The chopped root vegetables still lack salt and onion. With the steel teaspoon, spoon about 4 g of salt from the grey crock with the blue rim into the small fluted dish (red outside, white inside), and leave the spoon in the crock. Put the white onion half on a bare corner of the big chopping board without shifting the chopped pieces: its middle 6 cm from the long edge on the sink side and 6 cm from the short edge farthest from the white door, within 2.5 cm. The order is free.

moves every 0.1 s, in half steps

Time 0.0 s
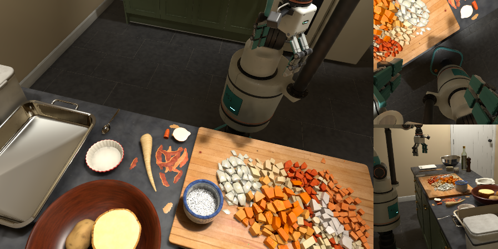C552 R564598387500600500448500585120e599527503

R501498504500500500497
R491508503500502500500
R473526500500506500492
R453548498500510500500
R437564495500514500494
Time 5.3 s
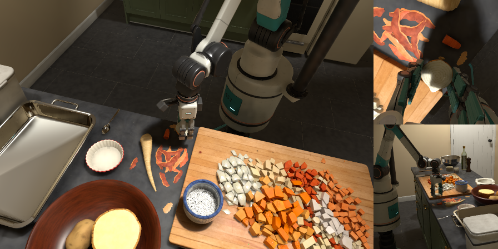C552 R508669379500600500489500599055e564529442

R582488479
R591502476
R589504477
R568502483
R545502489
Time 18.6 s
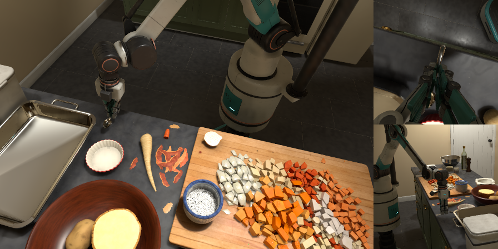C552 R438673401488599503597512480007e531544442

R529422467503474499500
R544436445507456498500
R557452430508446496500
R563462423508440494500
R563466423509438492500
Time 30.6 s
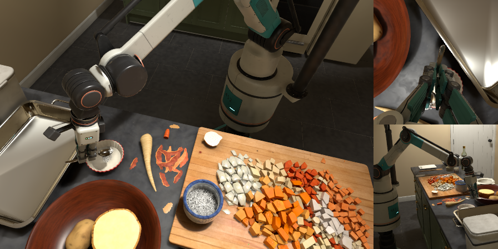C552 R433658341481598491454499589007e531555421

R513494493508500480500
R507494498505500489500
R504496501
hold
hold
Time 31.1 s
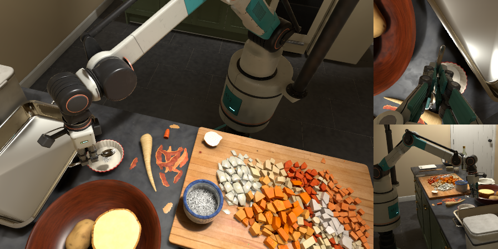C552 R435658340490599495454500589007e528559419

hold
hold
hold
R499498502
hold
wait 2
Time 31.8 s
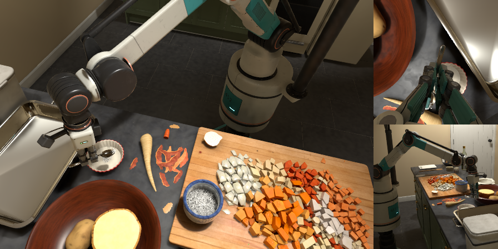C552 R435658340490599495454500589007e528560419

R518486495
R540476487497500501500
R563466480499500504500
R577460474499502504500
R583460469497502503500
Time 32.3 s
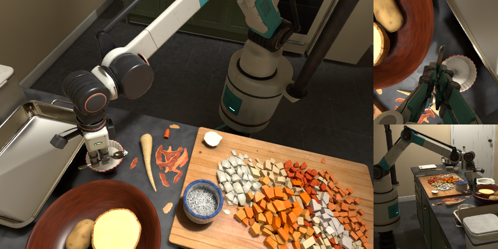C552 R447652335488599495454499589007e537552419

R585466468497500503500
R589472469497500503500
R592478468497502503500
R592484466497502503500
R592490466499502504500
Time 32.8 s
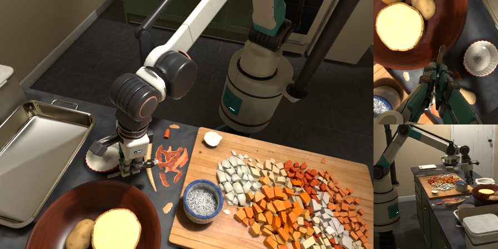C552 R472646325484598492456500590007e551543421

R592494468498502506500
R592494468496500505500
R592492468497500503500
R592492466497502503500
R592494468497502503500
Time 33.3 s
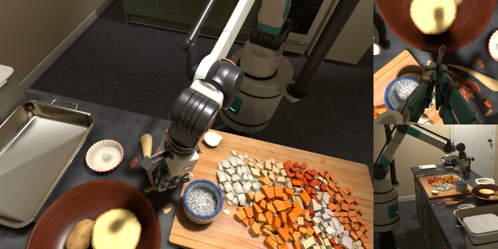C552 R497645315479597490457500590007e562539420

R587494470497500503500
R568494477497500501500
R546496485499500502500
R523496494
R506496500
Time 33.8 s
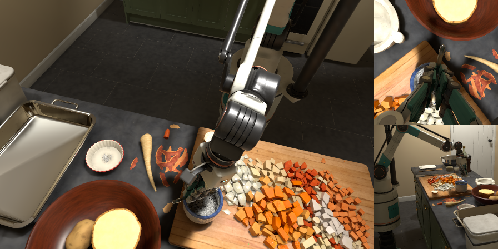C552 R513644309476596489457499590007e569538419

hold
hold
hold
hold
R503504503495500509500
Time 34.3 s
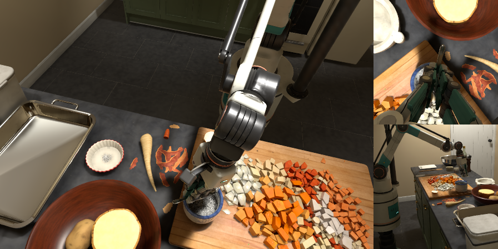C552 R513644309476597489457500590007e569538419

R503512503490500518500
R505516506488500526500
R505520506487500529500
R507522504487500529500
R507522504487500529500
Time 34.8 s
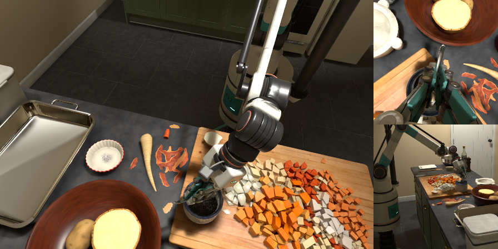C552 R514650309455587479457500590007e573537420

R508524507488500526500
R510526507489500522500
R510528507491500514500
R510526507495500509500
R508524507498500508500
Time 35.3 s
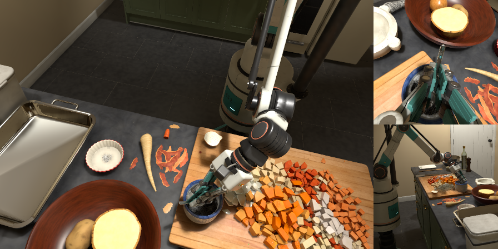C552 R516658310440575471457500590007e575539416

R508520507498502508510
R505510506
hold
hold
R501496503
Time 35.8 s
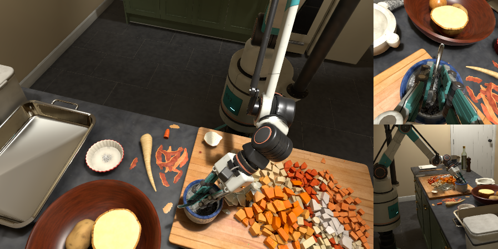C552 R517662311437573471458500591017e576540413

hold
hold
hold
hold
hold
hold
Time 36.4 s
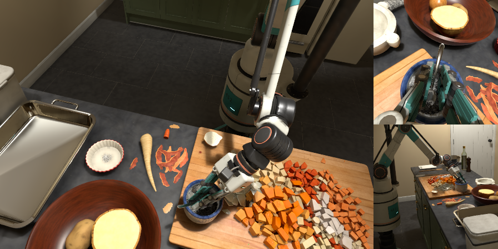C552 R517662311438573471458499591017e576540413

R510482507
R519464512501500496510
R515438513507500485500
R499418510510500474540
R472418515514500469540
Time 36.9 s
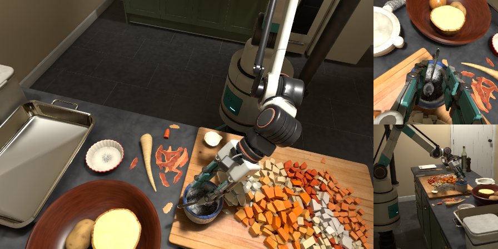C552 R519647313448582476458500591049e577534423

R452428521514498467540
R440436523514498467540
R440440525514500469540
R449450524512500474526
R463464518508500481500
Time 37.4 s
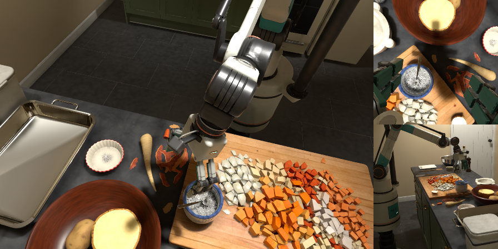C552 R504632319474596488457500590120e570532430

R482480511505500491500
hold
R501496503
hold
hold
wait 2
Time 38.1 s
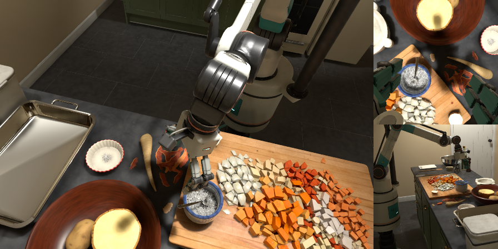C552 R503631319476597489457500590120e568533429

hold
hold
hold
hold
hold
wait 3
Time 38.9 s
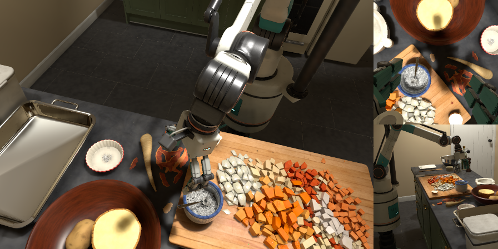C552 R503631319476597489457500590120e568533429

hold
hold
hold
hold
hold
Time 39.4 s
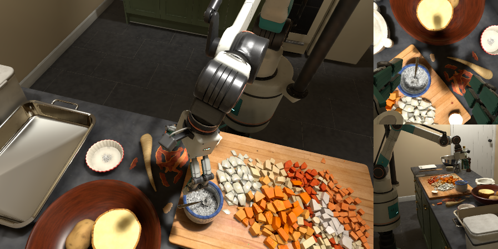C552 R503631319476597489457500590120e568533429

done
